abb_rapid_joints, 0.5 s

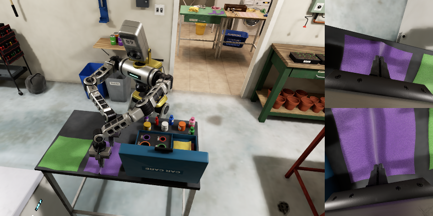R joints 87 -5 -103 68 -98 68 -131, 488 106 26, 20 11 -97, 46 -89 0, 2. L joints 92 12 -119 47 -80 65 63, 633 166 25, 20 10 -97, 46 -89 0, 2. Torso joints 380. Base. Camera 1013 792 1040, -65 -40 -65, -55 84 4
T_ROB_R: MoveAbsJ [86.9,-4.6,-103.1,68.2,-98.1,67.9,-131.4], vmax, fine, tool0;
T_ROB_R: g_MoveTo 2.2;
T_ROB_L: MoveAbsJ [92.2,12.1,-119.2,46.9,-80.1,64.5,62.6], vmax, fine, tool0;
T_ROB_L: g_MoveTo 2.1;
Set_torso [379.9];
Set_base [0.0,0.0,0.0];

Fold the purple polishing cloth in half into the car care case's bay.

T_ROB_R: MoveAbsJ [92.0,-3.6,-99.6,70.1,-94.6,72.5,-131.9], vmax, fine, tool0;
T_ROB_R: g_MoveTo 0.0;
T_ROB_L: MoveAbsJ [97.7,13.7,-117.7,50.1,-78.9,69.3,62.8], vmax, fine, tool0;
T_ROB_L: g_MoveTo 0.0;
Set_base [-0.1,0.0,0.0];
